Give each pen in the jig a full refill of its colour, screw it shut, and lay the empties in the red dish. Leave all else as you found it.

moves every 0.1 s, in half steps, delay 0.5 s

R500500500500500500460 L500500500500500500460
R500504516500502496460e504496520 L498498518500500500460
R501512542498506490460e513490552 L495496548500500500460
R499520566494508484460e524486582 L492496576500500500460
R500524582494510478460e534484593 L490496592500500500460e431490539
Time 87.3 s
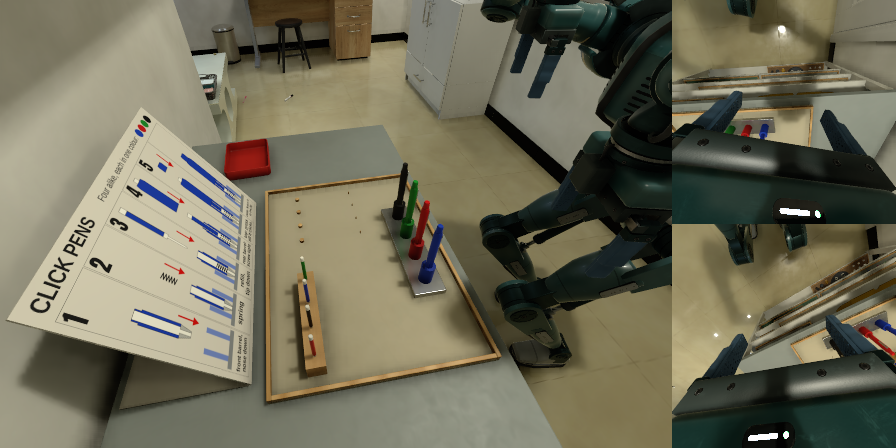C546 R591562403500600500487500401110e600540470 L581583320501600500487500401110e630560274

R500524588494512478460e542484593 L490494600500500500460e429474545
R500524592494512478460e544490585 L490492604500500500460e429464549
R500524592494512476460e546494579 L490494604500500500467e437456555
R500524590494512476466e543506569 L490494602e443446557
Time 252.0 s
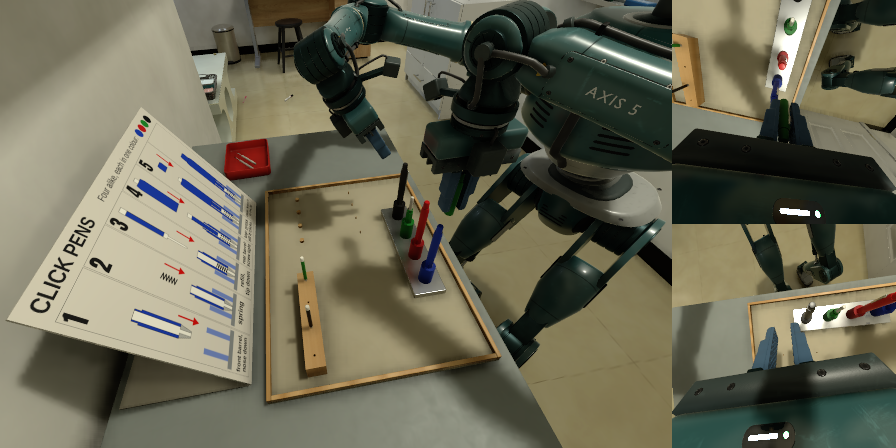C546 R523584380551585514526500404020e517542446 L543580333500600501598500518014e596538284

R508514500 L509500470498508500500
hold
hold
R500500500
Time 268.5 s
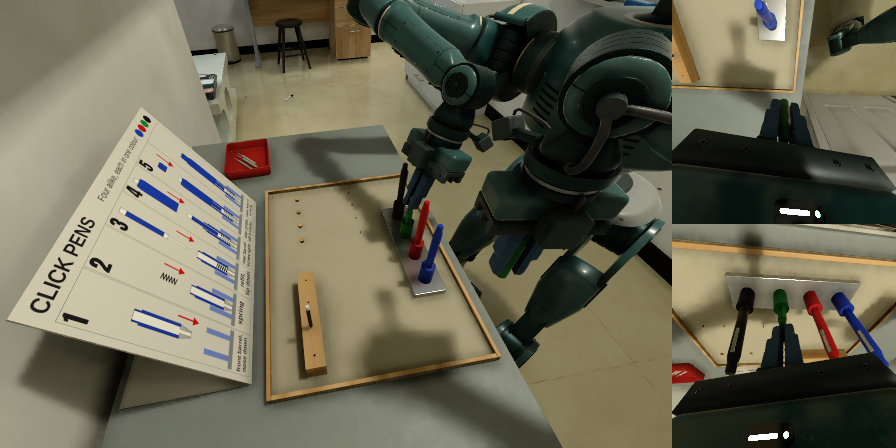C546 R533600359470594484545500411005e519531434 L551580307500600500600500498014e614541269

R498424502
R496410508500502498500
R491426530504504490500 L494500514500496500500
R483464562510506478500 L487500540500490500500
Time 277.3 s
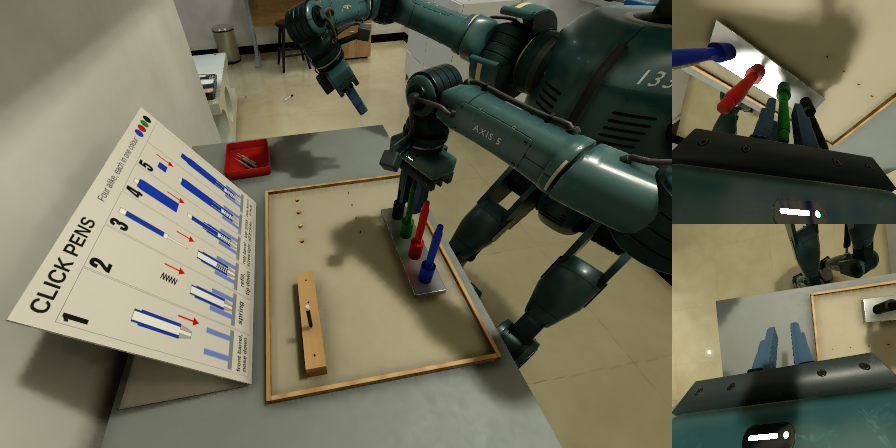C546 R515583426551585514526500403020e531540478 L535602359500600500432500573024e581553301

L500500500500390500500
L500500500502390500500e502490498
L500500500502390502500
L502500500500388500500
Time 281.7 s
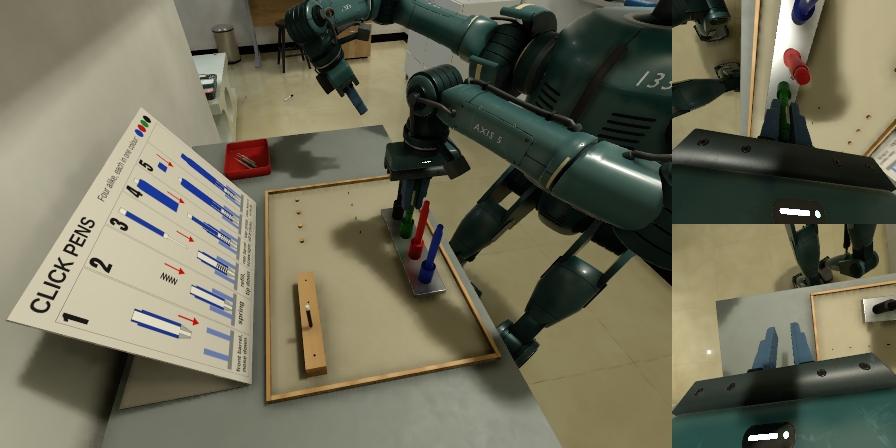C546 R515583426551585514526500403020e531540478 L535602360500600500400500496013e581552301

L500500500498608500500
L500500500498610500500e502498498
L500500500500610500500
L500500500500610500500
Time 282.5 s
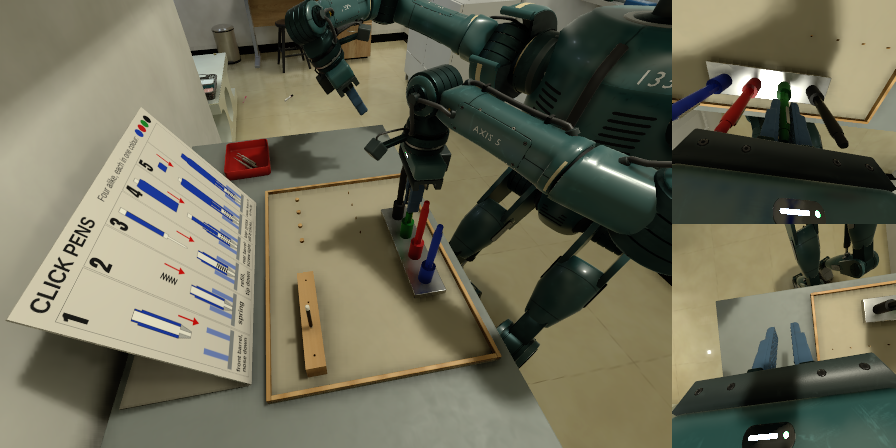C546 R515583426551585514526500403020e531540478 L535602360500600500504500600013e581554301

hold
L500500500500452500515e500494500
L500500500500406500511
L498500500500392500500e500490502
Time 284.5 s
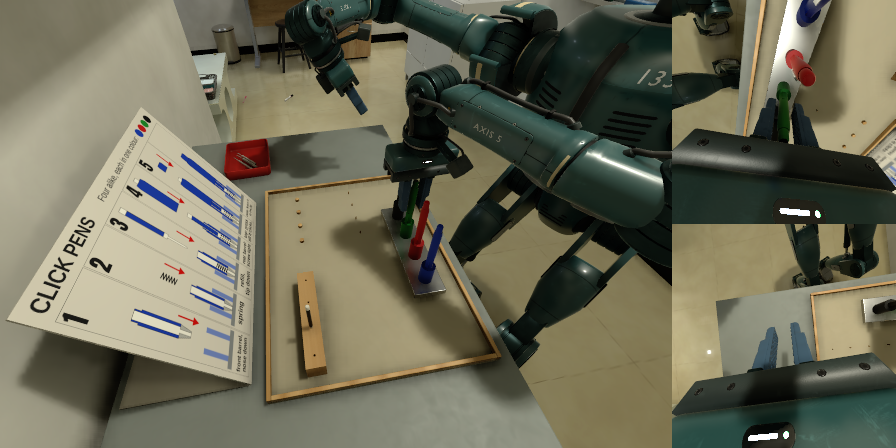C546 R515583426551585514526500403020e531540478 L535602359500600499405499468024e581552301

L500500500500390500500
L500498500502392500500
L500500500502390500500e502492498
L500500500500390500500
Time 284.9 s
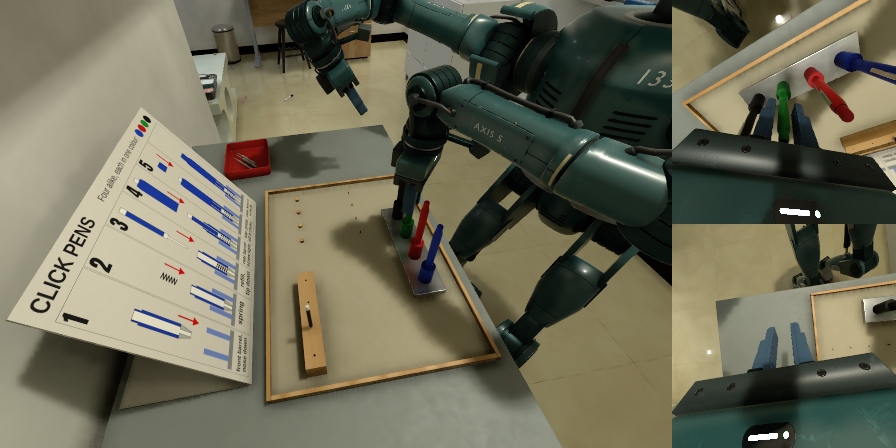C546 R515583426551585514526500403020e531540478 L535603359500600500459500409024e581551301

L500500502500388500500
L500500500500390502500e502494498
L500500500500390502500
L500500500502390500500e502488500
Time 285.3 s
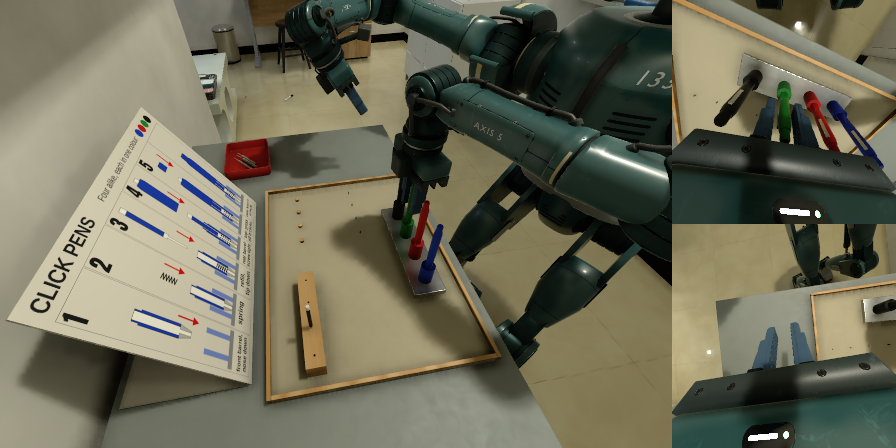C546 R515583426551585514526500403020e531540478 L535602359500600500540500409024e581550301

L500500500502398500500
L500500500500436500500
hold
L500500500
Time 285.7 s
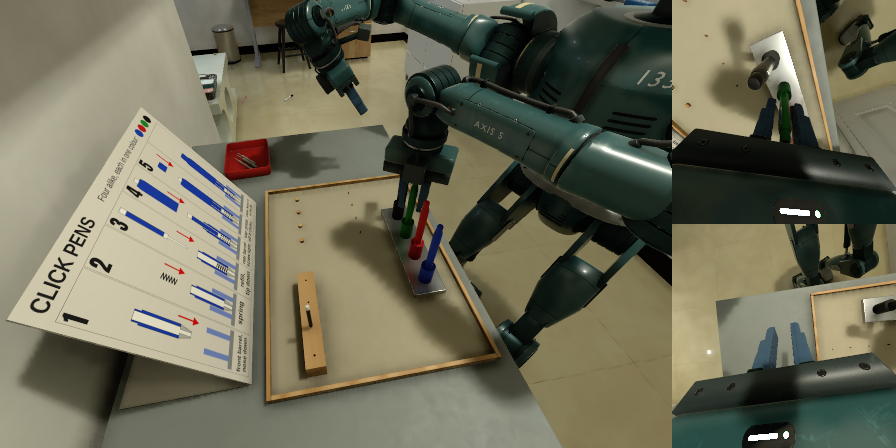C546 R515583426551585514526500403020e531540478 L535603360500600500595500468024e582549301

L500500500500500500500
hold
hold
L500500500500506500485
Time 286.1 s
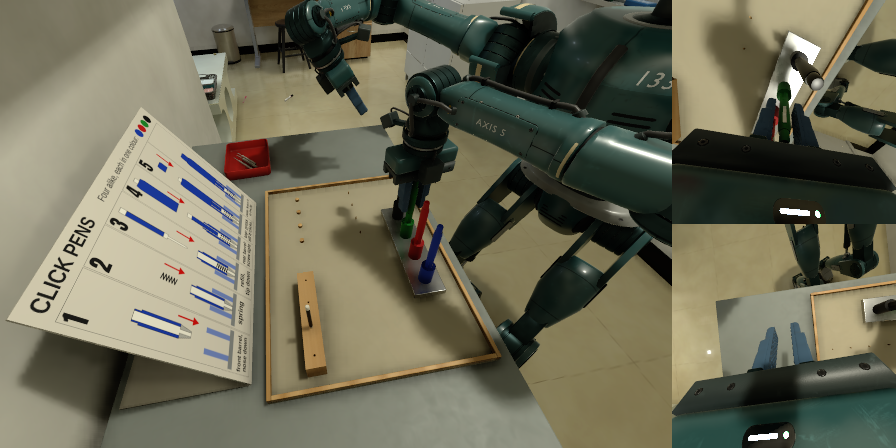C546 R515583426551585514526500403020e531540478 L535603359500600500593500536024e582547301

L500500500500518500500
L500500500500554500500
L500500500500590500500
L500500500500604500500e500504498
L500500500500610500495
L500500500500610500500
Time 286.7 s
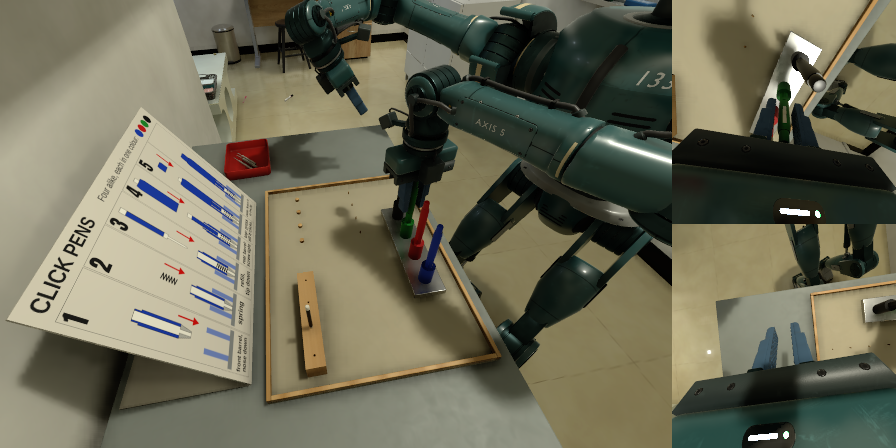C546 R515583426551585514526500403020e531540478 L535603360500600500593500536019e582547301

L500500500500608500500
L500500500498608500500e500504500
L500500500498610500500
L500500500498610500500
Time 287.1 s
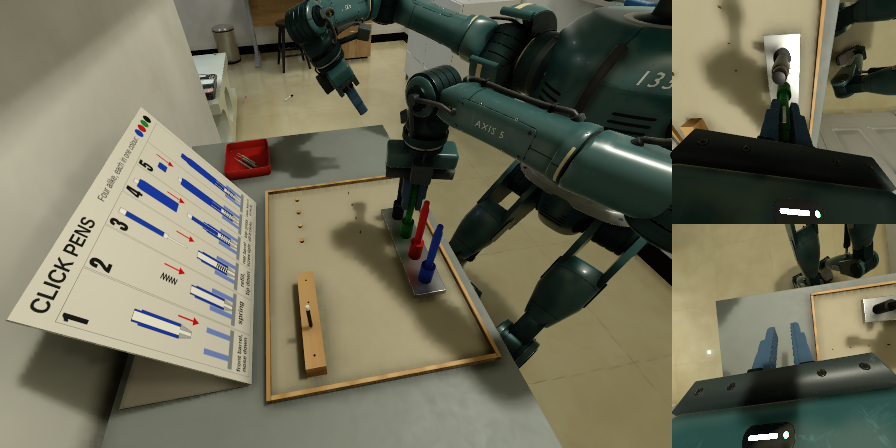C546 R515583426551585514526500403020e531540478 L535603360500600500598500479013e582548301

L500500500500608500500e498502502
L500500500500610500500
L500500500498610500500
L500500500498608500500
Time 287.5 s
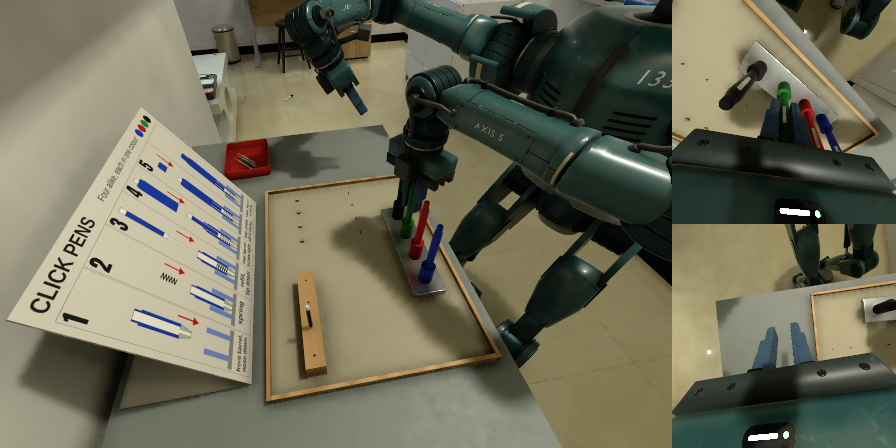C546 R515583426551585514526500403020e531540478 L535603360500600500551500414013e581550301

L498500500498608500500e500502500
L498500500500610500500
L500500500498610500500
L500500500498610500500e502500498
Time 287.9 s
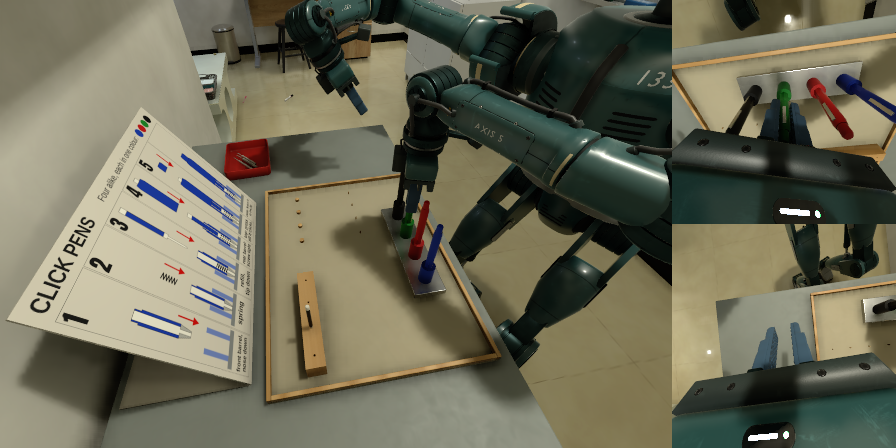C546 R515583426551585514526500403020e531540478 L535603359500600500471500404013e581551301

L500500500498610500500
L500500500500608500500
L500500500500608500500
L500500500498610500500e500500500
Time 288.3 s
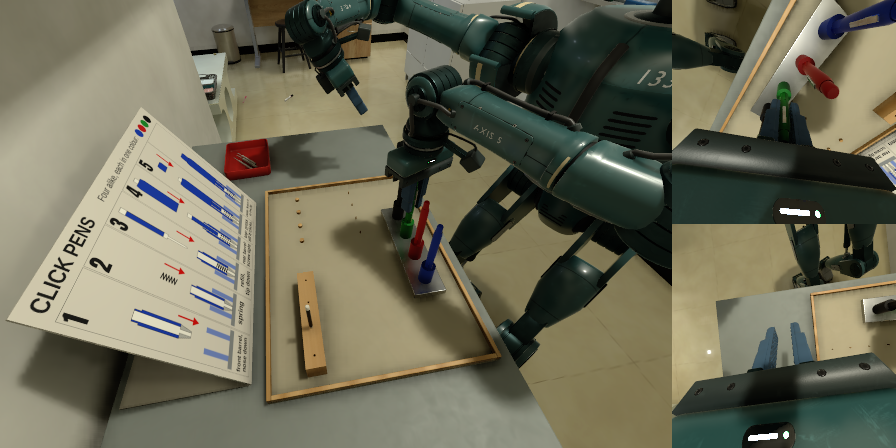C546 R515583426551585514526500403020e531540478 L535603359500600500410500456013e581552301

L500500500498610500500
L500500500500610500500
L500500500500608500500e500498500
L500500500500608500500
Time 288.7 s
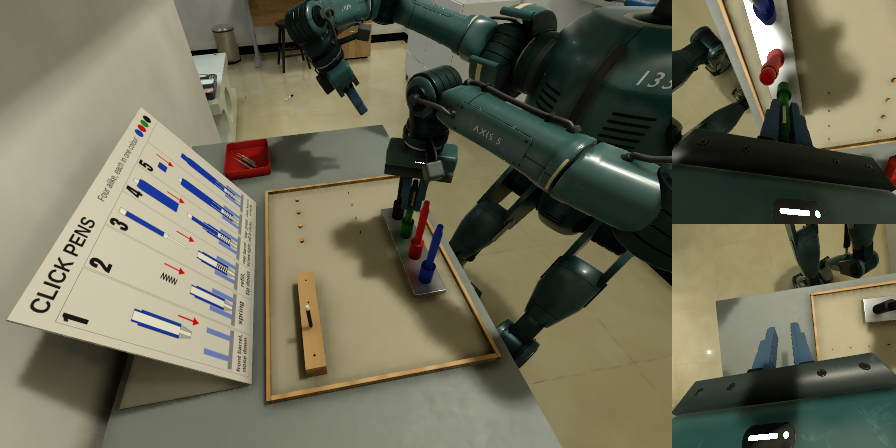C546 R515583426551585514526500403020e531540478 L535603359500600500407500536013e581553301

L500500500498610500500
L500500500498610500500
L500500500500600500500
L500500500500564500500
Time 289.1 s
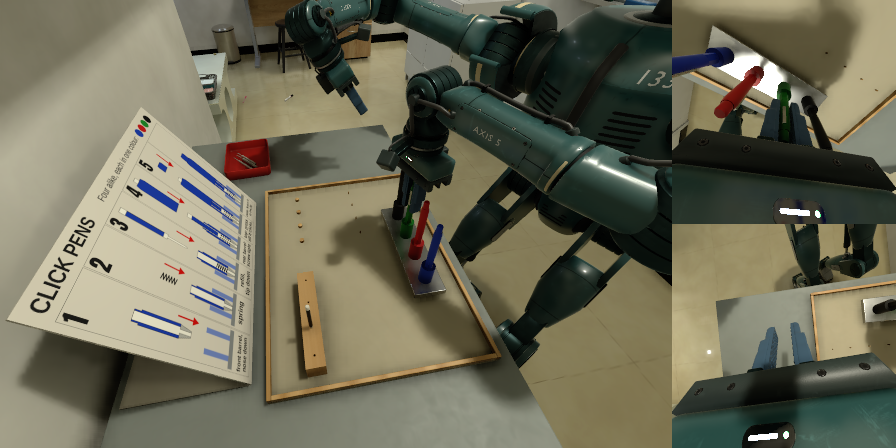C546 R515583426551585514526500403020e531540478 L535603360500600500464500593013e581554301

hold
hold
L500500500500500500500
hold
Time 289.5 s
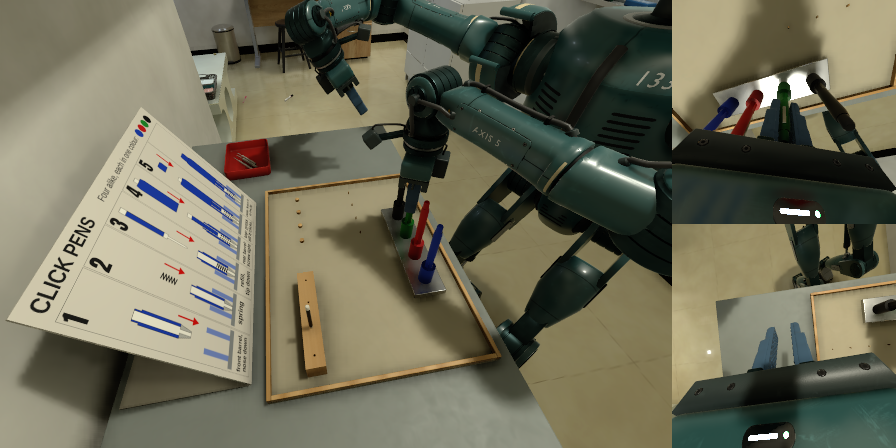C546 R515583426551585514526500403020e531540478 L535603360500600500544500590013e581554301

L500500500500492500515e500494500
L500500500500456500511e500494500
L500500500500416500500
L500502500502396500500e500496500
L500500500502394500500
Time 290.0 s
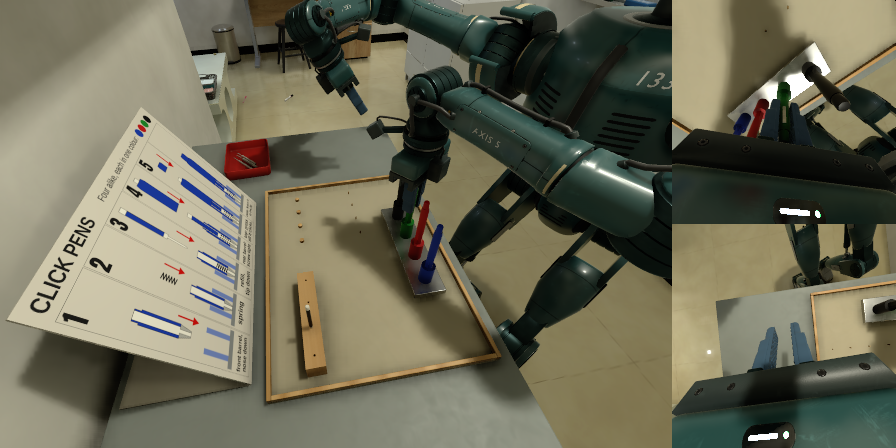C546 R515583426551585514526500403020e531540478 L535603360500600500568500574013e581555301

L500500498500392500500
L500500500500392500500
L500500500500394500500e502494498
L500500500500392500500
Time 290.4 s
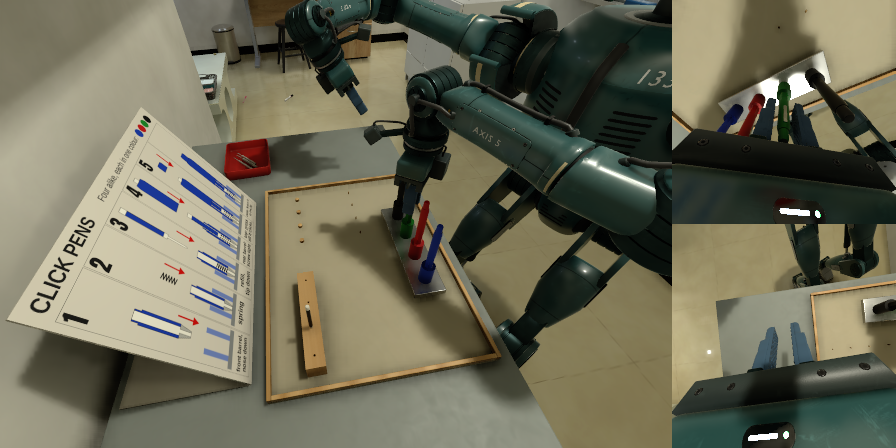C546 R515583426551585514526500403020e531540478 L535603360500600500540500592024e581554301

L500498500500394500500
L500500500500392500500
L500500500500392502500e502494498
L500500500502394502500
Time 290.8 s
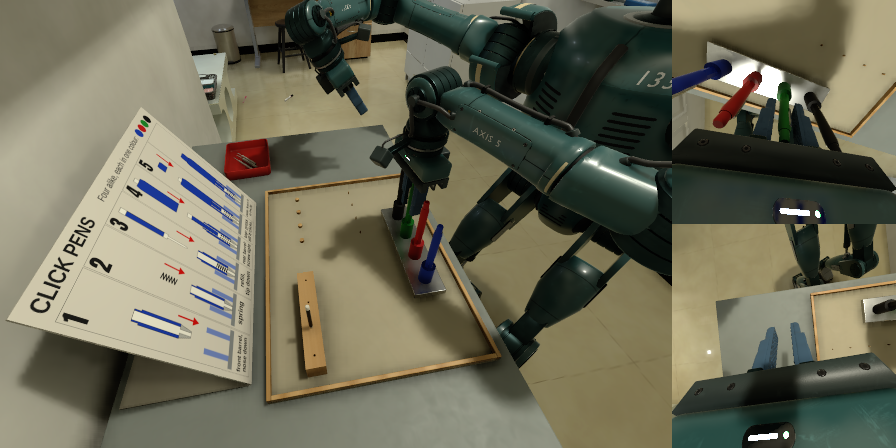C546 R515583426551585514526500403020e531540478 L535603359500600500462500592024e581554301

L500498500502392500500
L500500500502400500500e500496500
L500500500500438500500
L500500500
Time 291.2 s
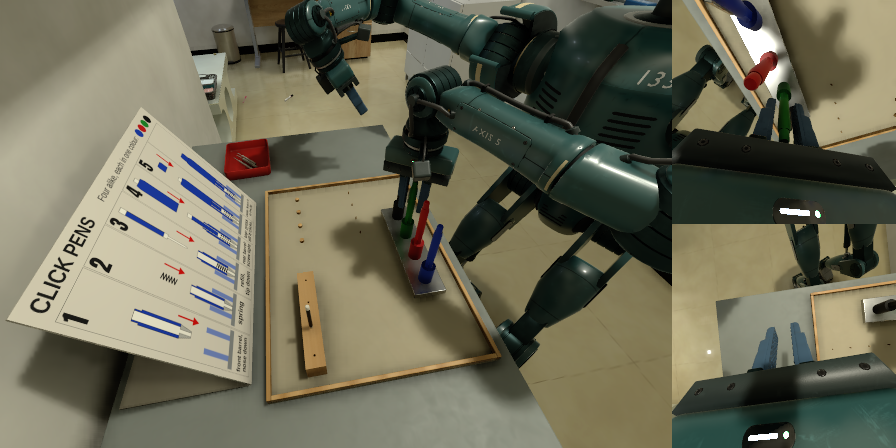C546 R515583426551585514526500403020e531540478 L535603359500600500407500536024e581553301

hold
L500500500500500500500
hold
hold
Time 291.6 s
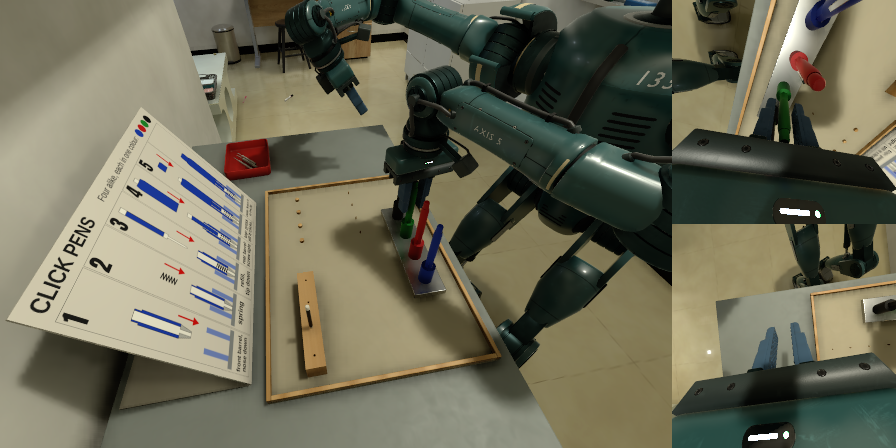C546 R515583426551585514526500403020e531540478 L535603359499600500409500459024e581552301

L500500500500506500485
L500500500500518500500
L500502500500550500500
L500502500500580500500
L500502500498594500500e500502500
L500502500498600500495
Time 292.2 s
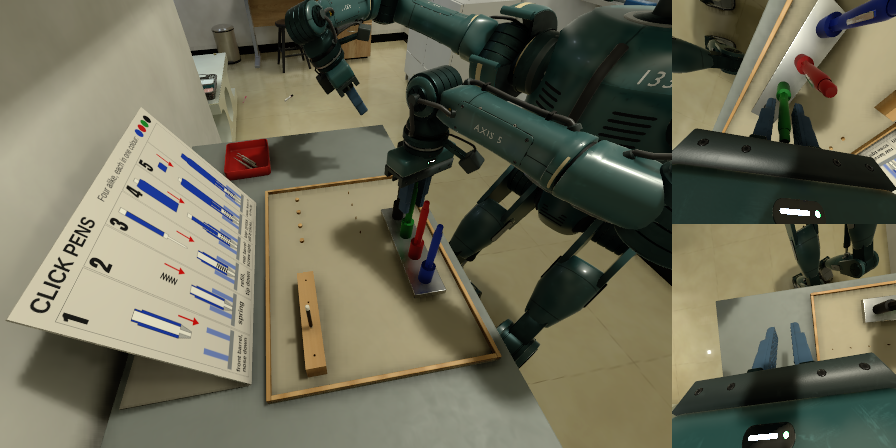C546 R515583426551585514526500403020e531540478 L535603359500600500413499450024e581552301

L500502500498600500500
L500502500500598498500e500502500
L500502500500600498500
L500502500498596500500
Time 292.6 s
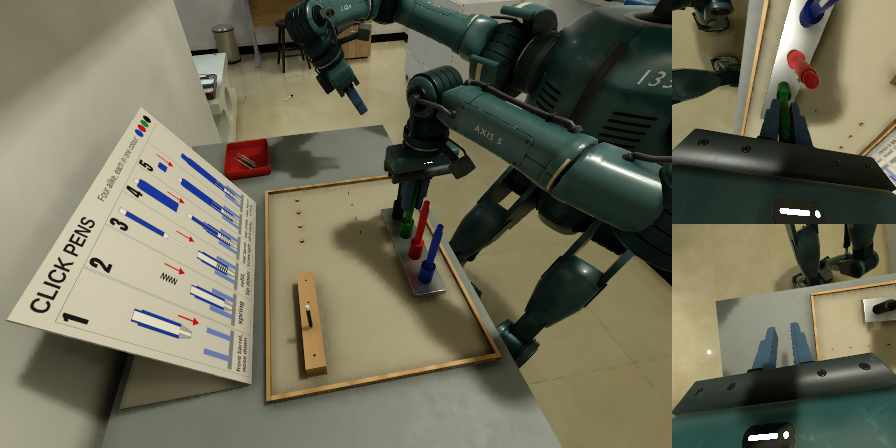C546 R515583426551585514526500403020e531540478 L535603359499600500400499492013e581553301

L500502500498586500500
L500502500500576500500
L500502500500572500500e500496500
L500502500500566500500
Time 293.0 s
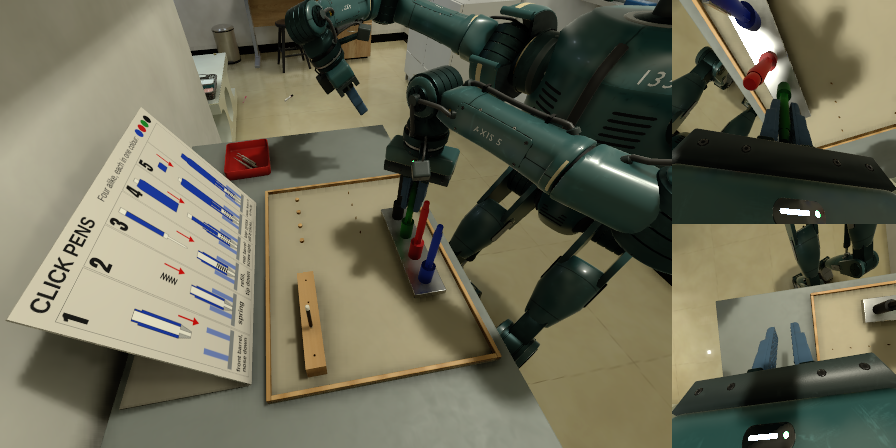C546 R515583426551585514526500403020e531540478 L535603359500600500416500555013e581553301

L500500500500500500500
hold
hold
hold
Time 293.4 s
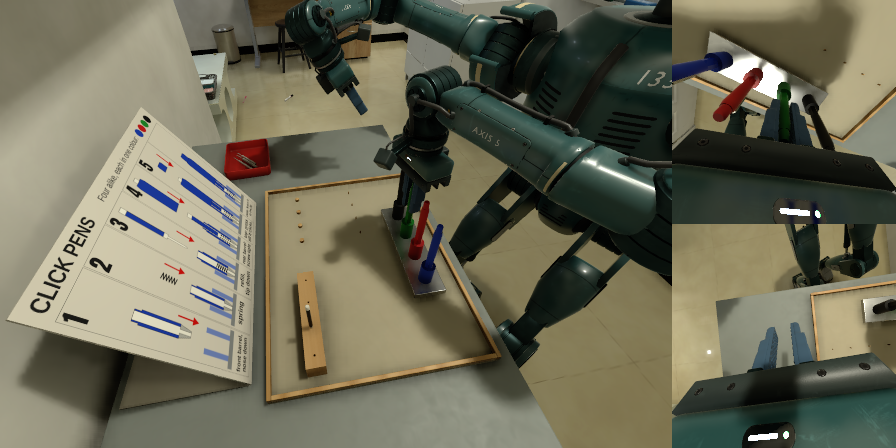C546 R515583426551585514526500403020e531540478 L535603360500600500467500594013e581554301

hold
L500500500500500500514
hold
hold
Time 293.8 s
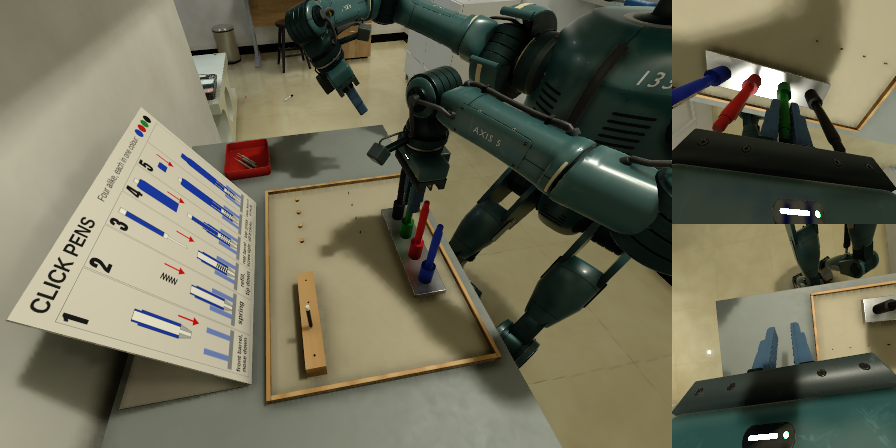C546 R515583426551585514526500403020e531540478 L535603360500600500480500598013e581554301

hold
hold
L500482500500506500500
L500452500500516500500
L500426502500524500500
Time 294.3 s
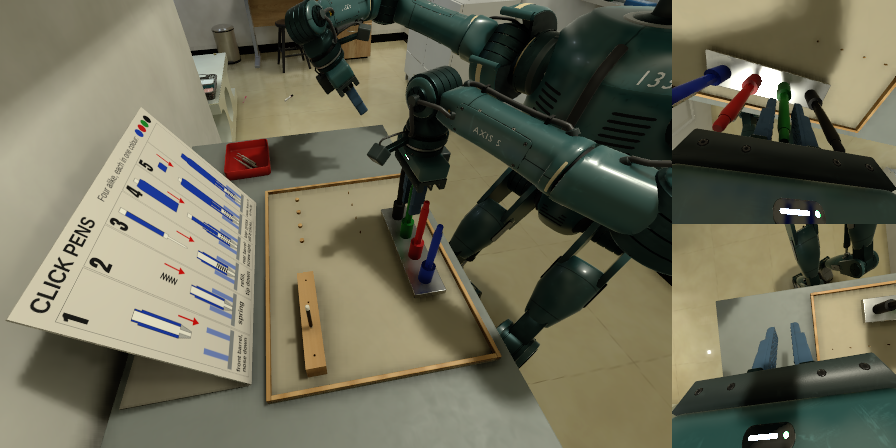C546 R515583426551585514526500403020e531540478 L535603359500600500480500598027e581554301

L500412506500530498500
L497432528500532498500
L491468558500534500500
L489492564498528500500e483478558
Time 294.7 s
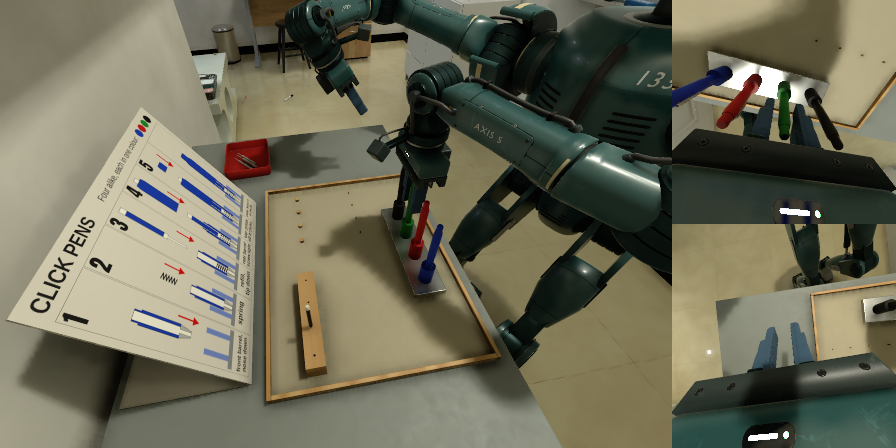C546 R515583426551585514526500403020e531540478 L535600359500600500483500599027e581553301

L491500550498518500500e493474542
L495502528500510500500e497480526
L498502512
L498500504
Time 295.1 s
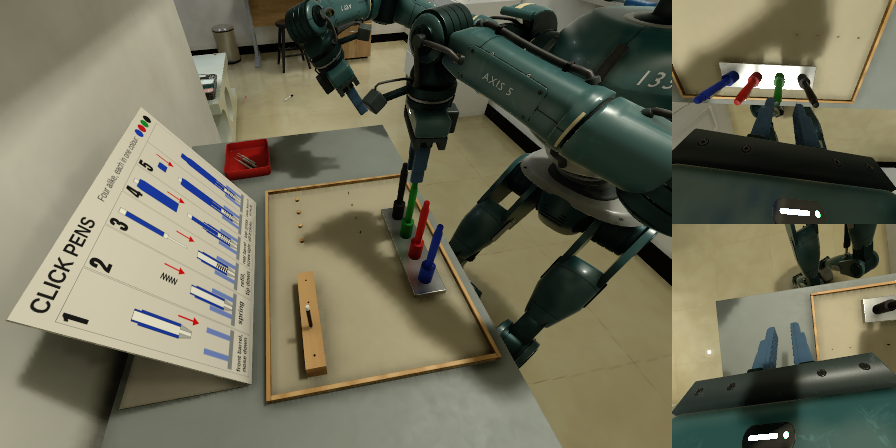C546 R515583426551585514526500403020e531540478 L534585364500600500506500600027e580545305

hold
hold
hold
hold
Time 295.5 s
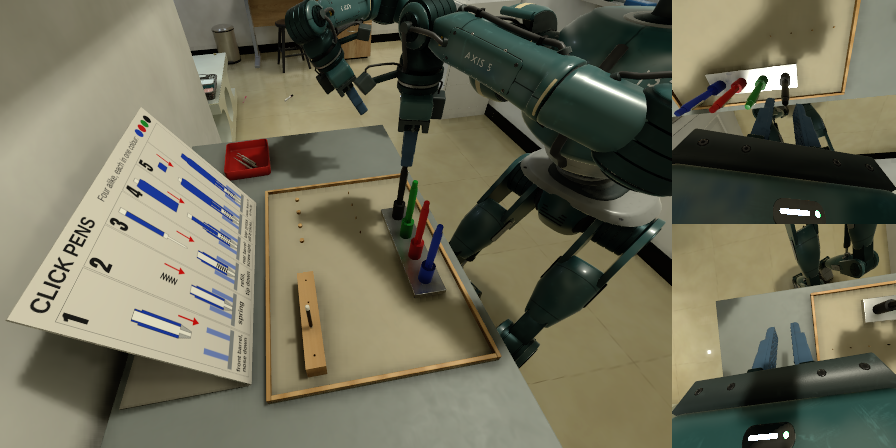C546 R515583426551585514526500403020e531540478 L532584373501600499518500598027e578541315

L500522500500510500500
L500544500500518500500
L500562500500524500500
L500570500500528500500
L500560500500524500500
L500544500500522502500
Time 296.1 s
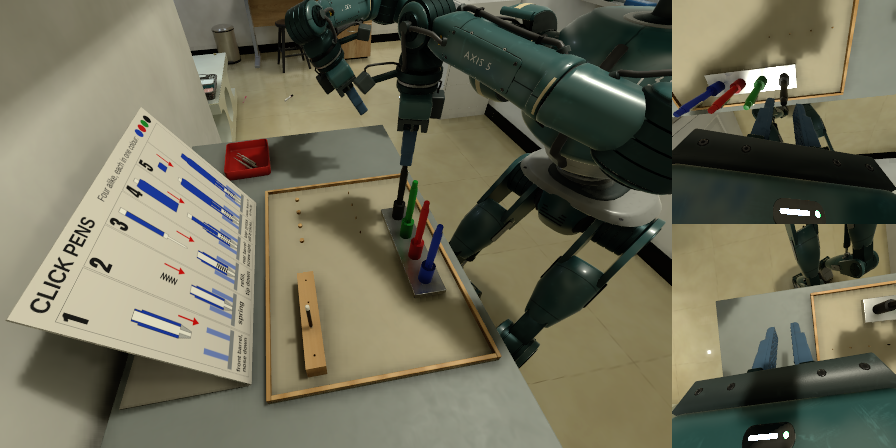C546 R515583426551585514526500403020e531540478 L532584373500600500518500598027e578541315

L500524500500546502500e500510496
L500506500500566500500e502500496
L500498500500548500500
hold
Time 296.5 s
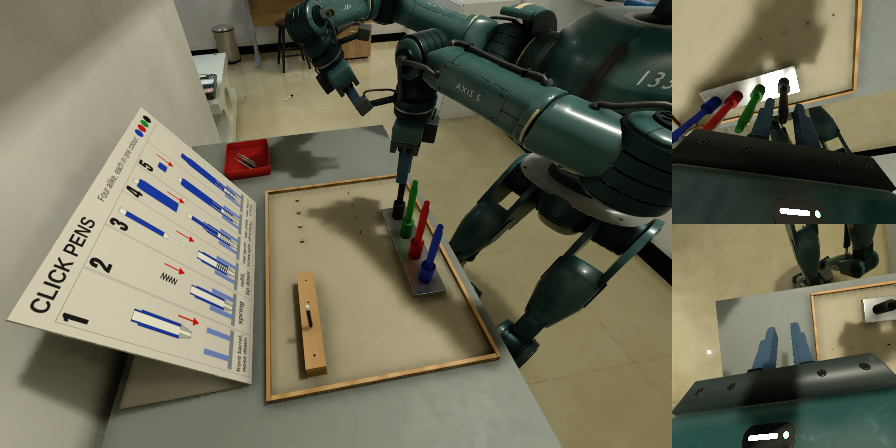C546 R515583426551585514526500403020e531540478 L532597373500600500535500594027e577548314

hold
L500500500500500498500
hold
hold
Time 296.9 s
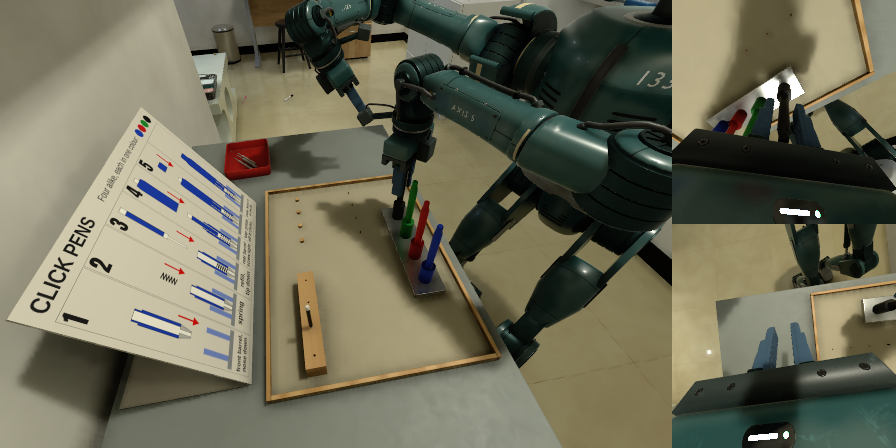C546 R515583426551585514526500403020e531540478 L532603373500600500564500577027e577551313

L500500500500494500481
L500500500500482502500
L500500500500446502500
L500500500500410500500e500492502
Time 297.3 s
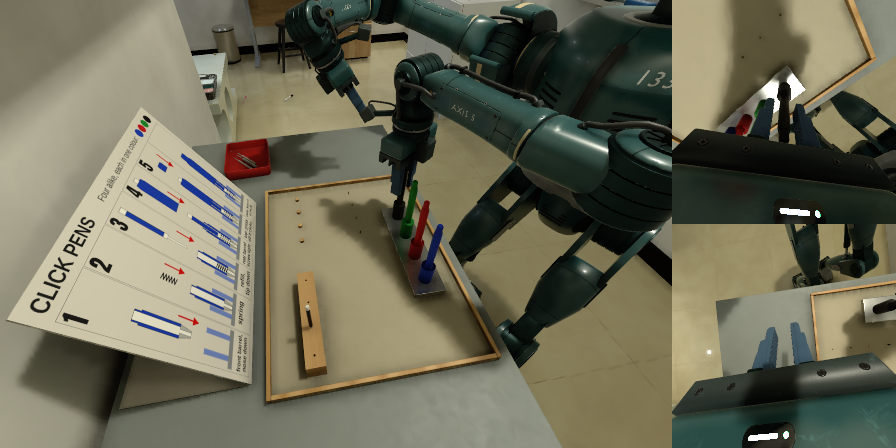C546 R515583426551585514526500403020e531540478 L532603373500600500570500572027e577551313

L500500500500396500500
L500500500500392500500
L500500500502390500500
L500500500502390500500e500494500
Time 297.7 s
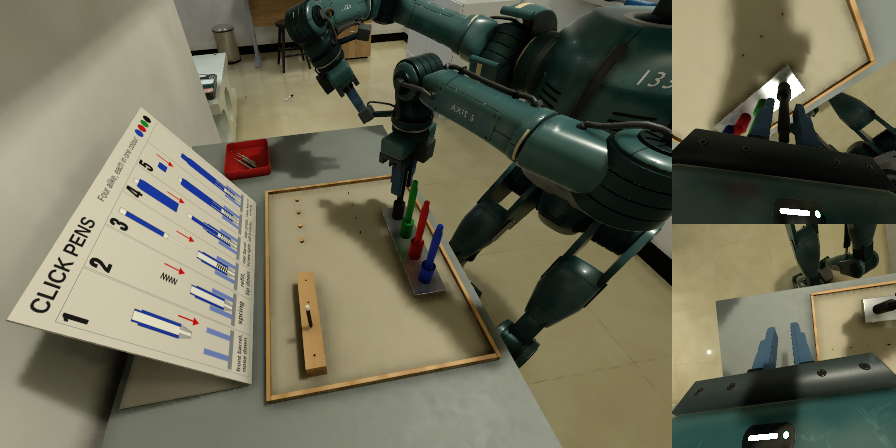C546 R515583426551585514526500403020e531540478 L532603373500600500565500576027e577551313

L500500500500392500500
L500500500500392500500e500490502
L500500502500390500495
L500500502500390500500
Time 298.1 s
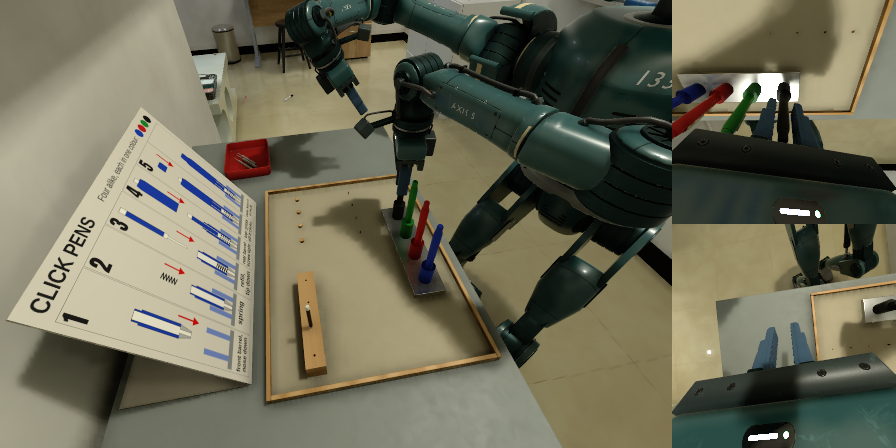C546 R515583426551585514526500403020e531540478 L532603373500600500498500600018e577550313

L500500502500392500500e502492500
L500500502500390500500
L500500502500390502500e502488500
L500500502502390502500
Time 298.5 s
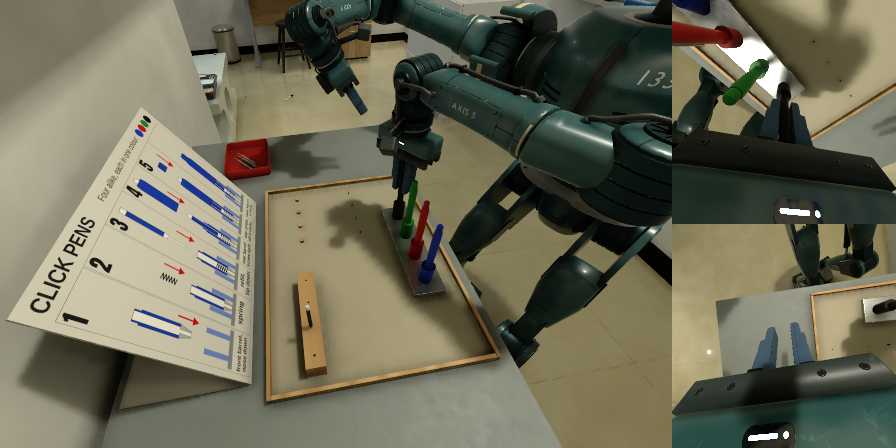C546 R515583426551585514526500403020e531540478 L532603373500600500425500566013e577549313

L498500502502392500500
L498500502502390500500e502486502
L498500502500390502500
L498500502500392502500
